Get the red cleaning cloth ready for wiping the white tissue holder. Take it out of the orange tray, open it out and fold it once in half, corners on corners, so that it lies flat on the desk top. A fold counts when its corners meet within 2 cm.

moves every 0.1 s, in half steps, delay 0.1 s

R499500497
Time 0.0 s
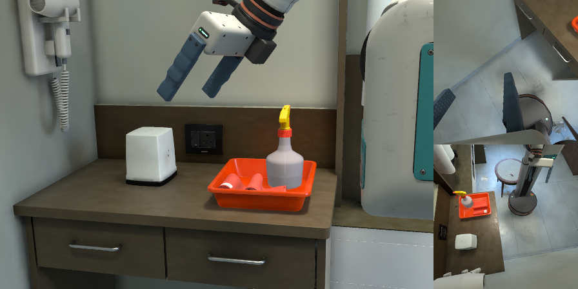C513 R495526452445579527555509583096e583470465

R499494497
R497480496e500482500
R497464496e499464502
R497454496e499458502
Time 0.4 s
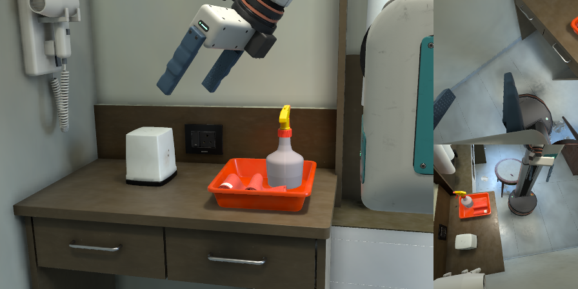C513 R495522452445579527555510583096e583466465

R499450497e503458499
R499452497e503460499
R499462497e498464504
R496478498e494472512
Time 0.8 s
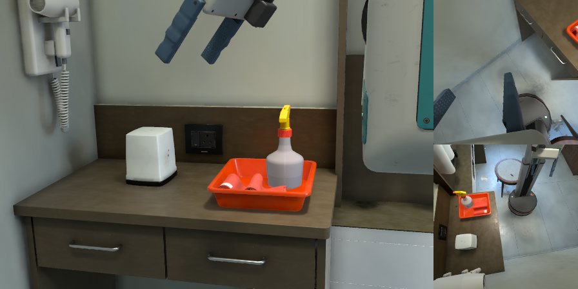C513 R495512452445579527555509583096e584456465

hold
hold
hold
hold
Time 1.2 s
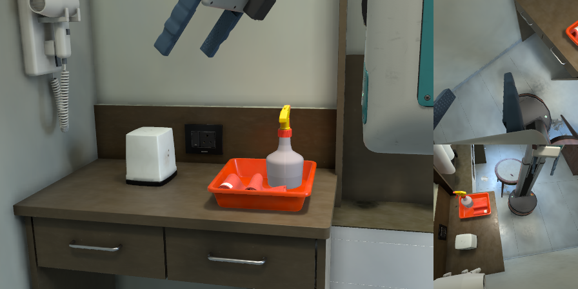C513 R495511452445579527555509583096e583454466

R500498496
R488494514500504504495
R463484549501512512500
R448480579498520517491
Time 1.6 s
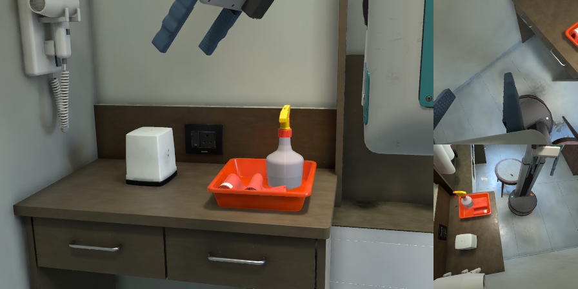C513 R492509457443576530558512581091e581458469

R449484590498526517500
R457494597499528515495
R467502598497530514500
R476512598496532512496
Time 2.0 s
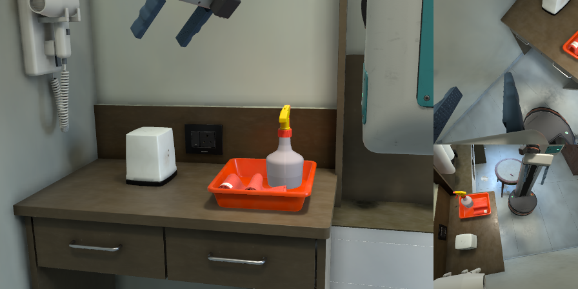C513 R482508479441571539571522567082e577470478

R485522598498534508500
R493532596497536505495
R500542590496536503500
R509552588496536500496
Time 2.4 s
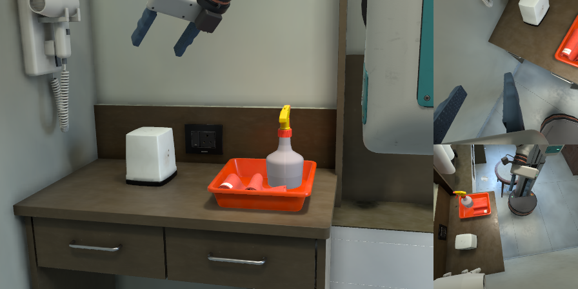C513 R481516500451571551585527545073e573478482

R516560583494534499500
R524566575495534497495
R530572568495534493500
R535574559496534491495
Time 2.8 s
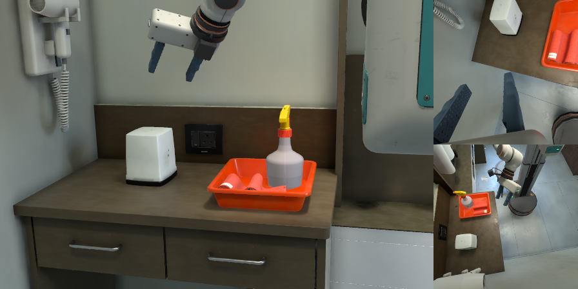C513 R486531518467575558595526520064e568478482

R540576550496532491500
R545580544495532488496
R550584537493532487500
R553584528494530486495
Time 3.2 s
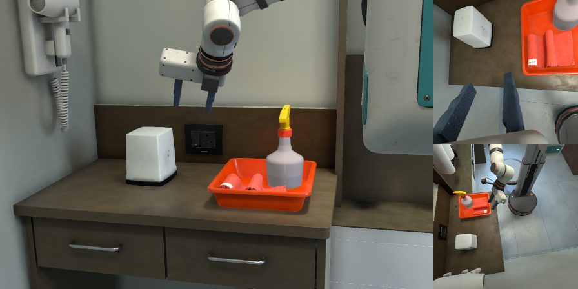C513 R496549529489579560598518494055e558474482

R557586521495528484500
R548568511496522487500
R525532504
hold
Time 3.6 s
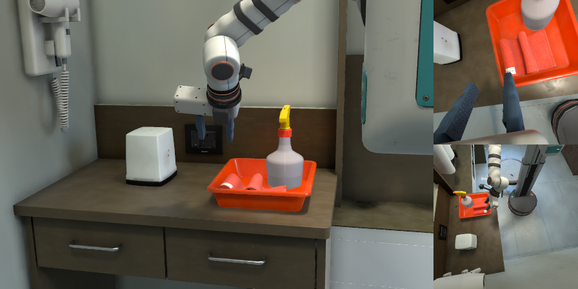C513 R505563532505581558597509479050e549476482

hold
hold
hold
hold
R500498496500502500500
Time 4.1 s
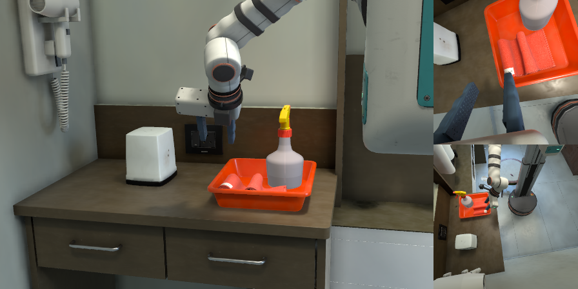C513 R505563532505581558597509479050e549476482

hold
hold
hold
hold
R504496505
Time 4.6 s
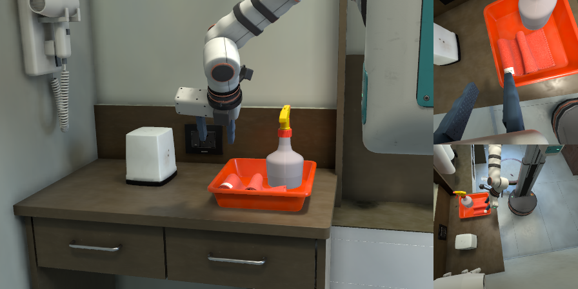C513 R505563532506581558597509478050e549476481

R513488518
R528480537503502499500
R544478554504504500500
R559484560503506499500
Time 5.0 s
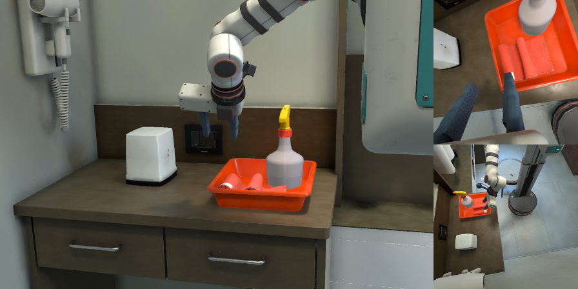C513 R509560538506581559597509478050e557480483

R569500554497508496500
R571522541492506494500
R565546522486504493500e543588500
R550564499481502493500
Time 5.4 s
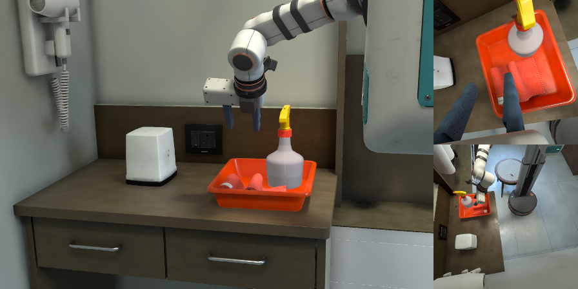C513 R524563550511583554596505473050e569496485

R530572482480498492500
R510568472479494493500
R499556468480494494500
R495536475488496496500
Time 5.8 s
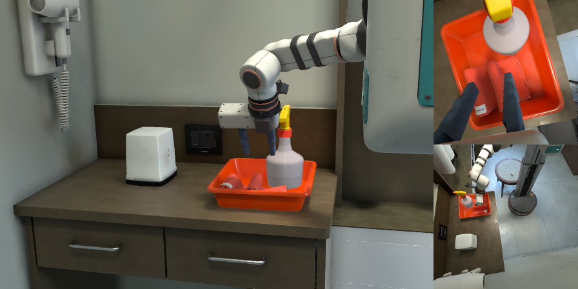C513 R529578546514591540597496475050e570512483

R496514487496498500500
hold
R502498496
R501498498500500500500
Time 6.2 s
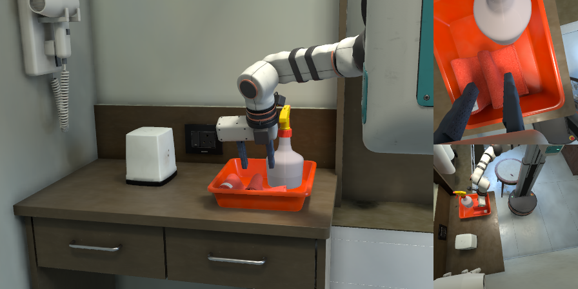C513 R528581544515592537597494477050e569513482

R501498498500500500496
R512514499501500503500
R530538500501498507492
R538552500500498509500
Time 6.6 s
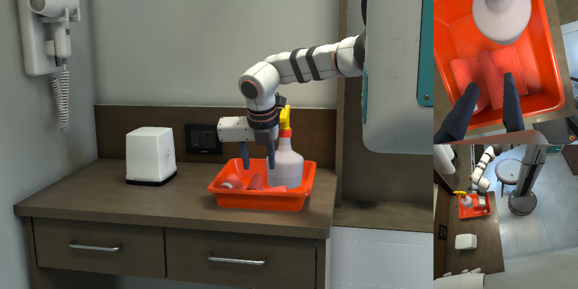C513 R530584544513592537597495477042e571513482

R538552501500498509500
R525546499500498509500
R510536498
R498524499501500503500
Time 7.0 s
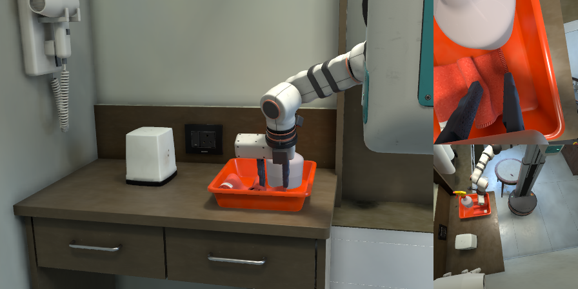C513 R537595545507593537598502478042e574516481

R494518499501500503500
R495512497
hold
hold
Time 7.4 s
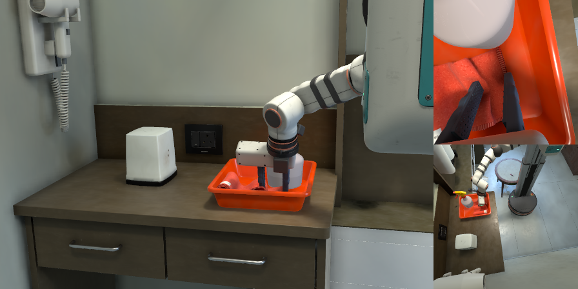C513 R536598545505593537598504478042e573519480

R499506497498500499492
R496506498
R494506499499500497484
R492506498
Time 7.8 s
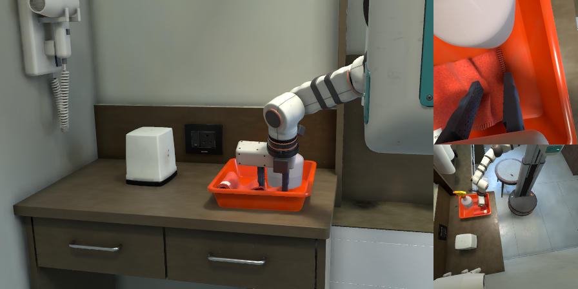C513 R535598545504593537598505479033e572519480

R496506498499500497491
R494506499
R496506498499500497491
R494506499
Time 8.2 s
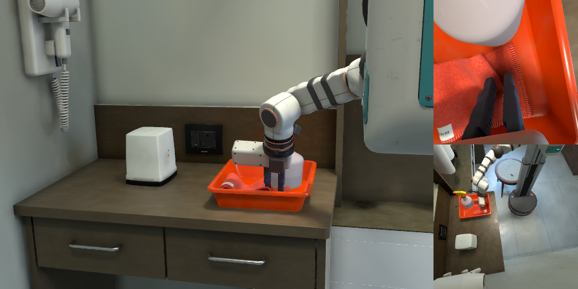C513 R533598545503593538598505479014e571521480

R494506499499500497491
R494506499
R496508498499502497500
hold
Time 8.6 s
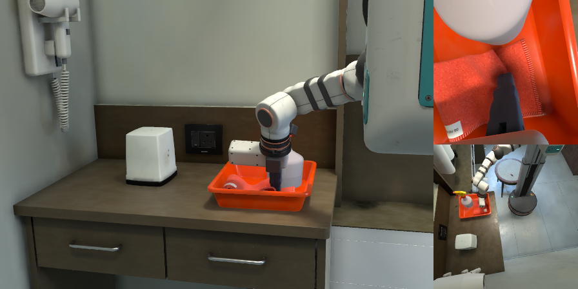C513 R531598546504593538598504479000e569522479

R498508499
hold
hold
R498502499
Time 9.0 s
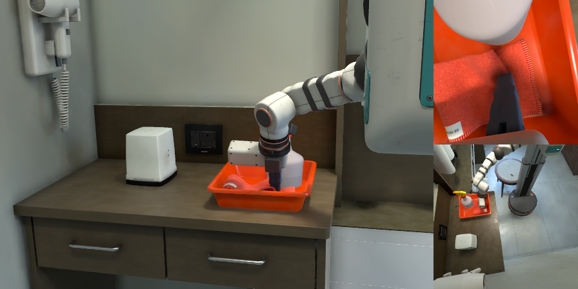C513 R531598546505593537597504478000e569522479

R498488499e496488498
R498472499e496470498
R499458497e498460499
R500458496e498462499
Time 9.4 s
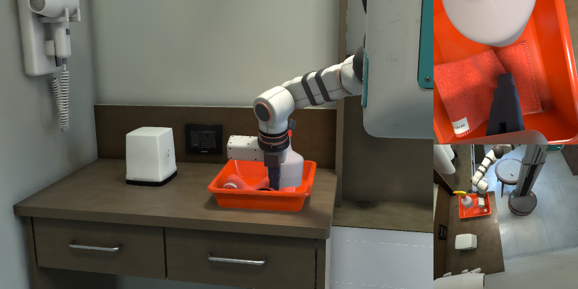C513 R531593546505593537597503478000e569516479

R500470496e496474498
hold
hold
hold
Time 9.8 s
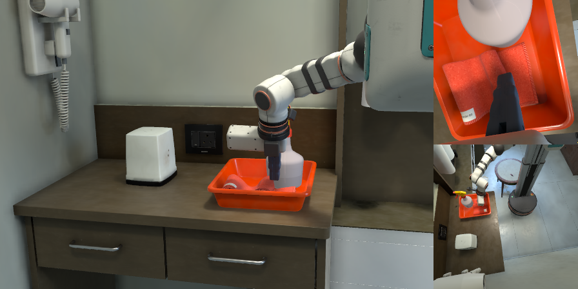C513 R531589546505593537597503478000e568513479

hold
hold
R526504489498498495512
R549512485498498490520
R548518486
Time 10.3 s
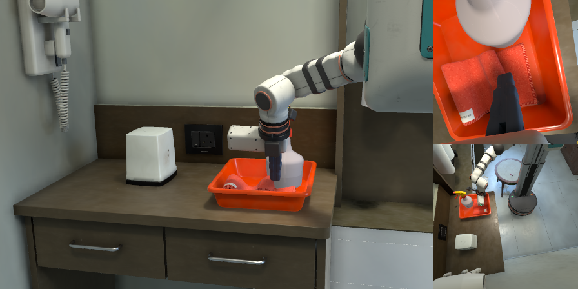C513 R535590545507593537598501479000e572511479

R532520490500500500524
R518524491500500504500
R507524495501502507508
R502514496502502505500
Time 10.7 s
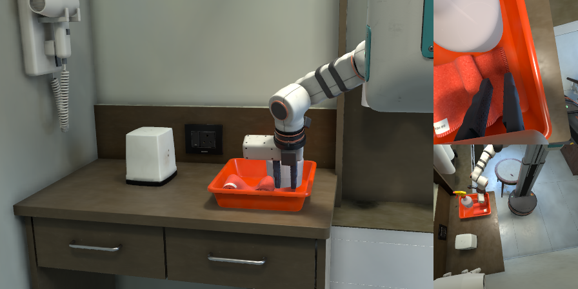C513 R541595543507593537598501479029e574512478

R497504496501500503508
hold
hold
R498498499
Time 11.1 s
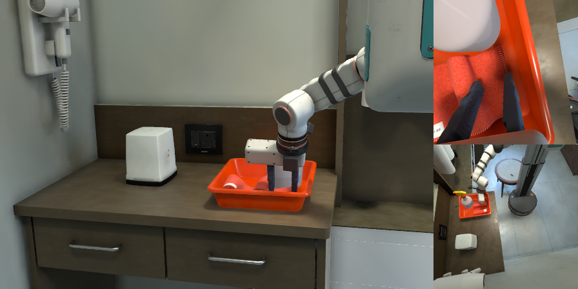C513 R541597543505593537598504478040e574512478

hold
hold
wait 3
R500498496
hold
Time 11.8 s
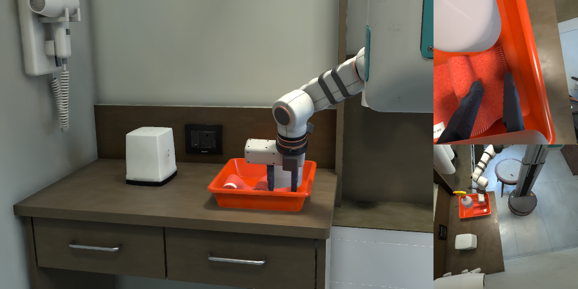C513 R541597543505593537598504478040e574513478

hold
hold
R499504497
R499510497
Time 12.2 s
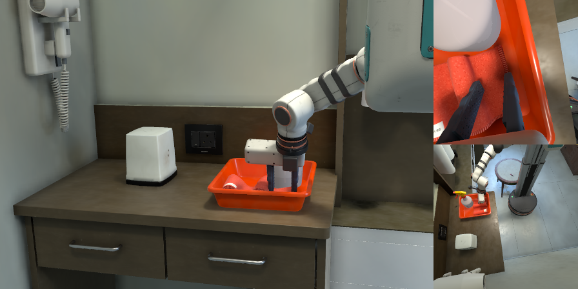C513 R541597543505593537598504478040e574513478

R499508497
hold
hold
R496500498500500500492
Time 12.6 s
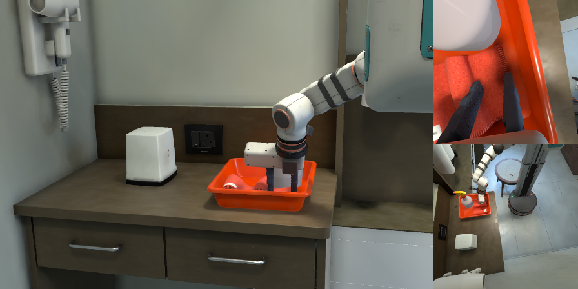C513 R540598543505593537598503478040e573514478

R494500499500500500484
R492498498
R489498499500500500492
R491498500
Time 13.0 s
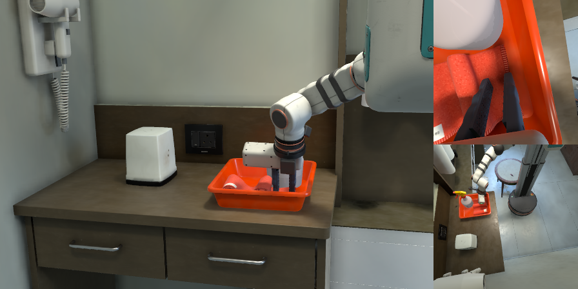C513 R539599544505593537598503478016e572515477

R491498500502500501493
R492498498
R492498498500500500491
R492500498
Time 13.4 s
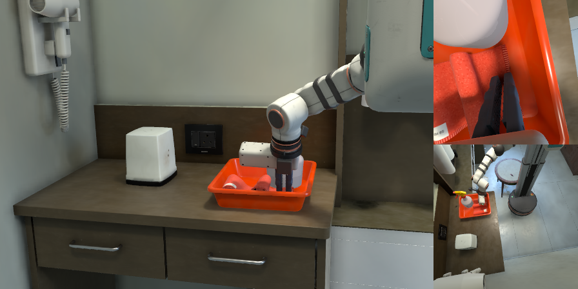C513 R537598544505593537598504478000e570516477

R494500499
R496498500
R498498499
hold
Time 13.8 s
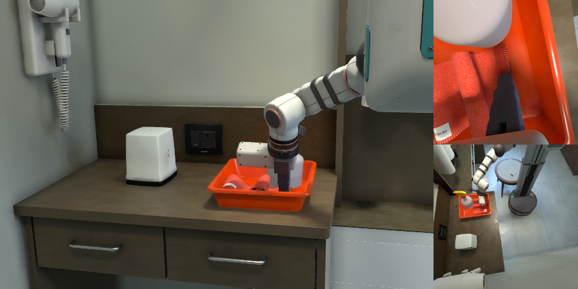C513 R536598544505593537598504478000e569517477

hold
R502492496501500498516
R506486497500500496529
R506490497
R505496496499500497537
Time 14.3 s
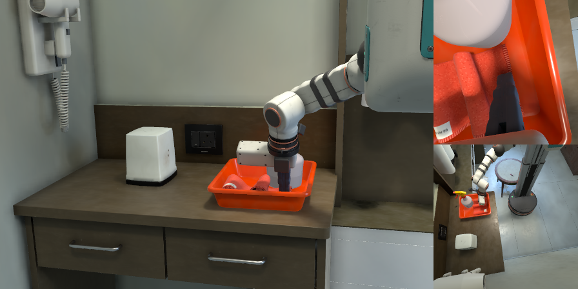C513 R537597544507593537598502478016e570515478

R505498496
R504500497
R501506498
R499510497
